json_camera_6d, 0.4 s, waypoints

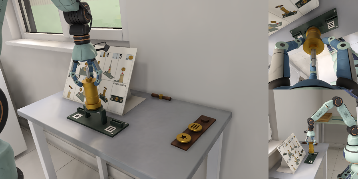R -175 -33 851, 8 92 39, -3 39 -92, 53, tips 0 -34 146, 30 18 146, -30 17 146. Base. Camera 470, -8 -92 -39
{"arm": {"position": [-0.175, -0.033, 0.851], "rotation": [0.996, -0.066, -0.059, -0.028, 0.393, -0.919], "gripper": 0.053, "thumb": [0.000, -0.034, 0.146], "index": [0.030, 0.018, 0.146], "middle": [-0.030, 0.017, 0.146]}, "base": [0.000, 0.000, 0.000]}

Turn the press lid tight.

{"arm": {"position": [-0.176, -0.033, 0.851], "rotation": [0.996, -0.068, -0.055, -0.024, 0.392, -0.920], "gripper": 0.062, "thumb": [0.000, -0.040, 0.146], "index": [0.035, 0.020, 0.146], "middle": [-0.035, 0.020, 0.147]}, "base": [0.000, 0.000, 0.000]}
